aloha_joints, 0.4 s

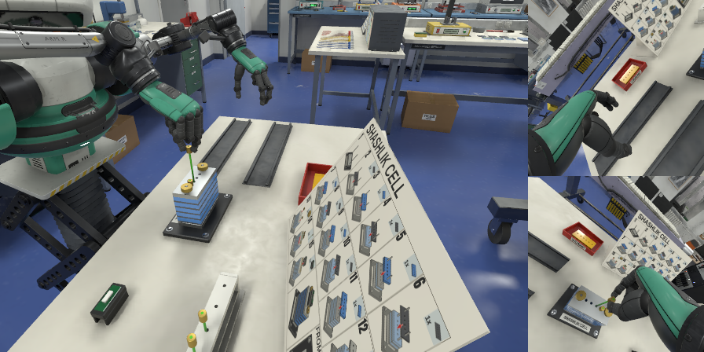R joints 135 38 -105 127 80 -73 84, 423 -30 194, 1 1 -100, 99 14 1, 1, tips 16 35 125, 16 58 126, 7 44 67, -10 41 60, -20 39 54. L joints 107 98 -80 131 87 -70 23, 415 322 182, 0 0 -100, -98 21 0, 77, tips 15 -1 124, 24 -93 125, 7 -93 126, -10 -40 66, -22 -39 59. Torso joints 230. Base. Camera 777 -516 496, -30 78 -54, 93 36 0
[1.865, 1.707, -1.405, 2.286, 1.526, -1.224, 0.405, 0.80, 0.015, -0.001, 0.124, 0.024, -0.093, 0.125, 0.007, -0.093, 0.126, -0.010, -0.040, 0.066, -0.022, -0.039, 0.059, 2.350, 0.670, -1.830, 2.222, 1.400, -1.278, 1.463, 0.01, 0.016, 0.035, 0.125, 0.016, 0.058, 0.126, 0.007, 0.044, 0.067, -0.010, 0.041, 0.060, -0.020, 0.039, 0.054, 0.230, 0.000, 0.000, 0.000]

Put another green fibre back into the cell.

[1.864, 1.706, -1.405, 2.286, 1.525, -1.224, 0.405, 0.80, 0.015, 0.000, 0.124, 0.024, -0.093, 0.125, 0.007, -0.093, 0.126, -0.010, -0.041, 0.065, -0.021, -0.039, 0.059, 2.318, 0.664, -1.865, 2.243, 1.337, -1.257, 1.504, 0.00, 0.016, 0.040, 0.124, 0.017, 0.052, 0.125, 0.007, 0.044, 0.067, -0.010, 0.042, 0.061, -0.020, 0.040, 0.053, 0.230, 0.000, 0.000, 0.000]
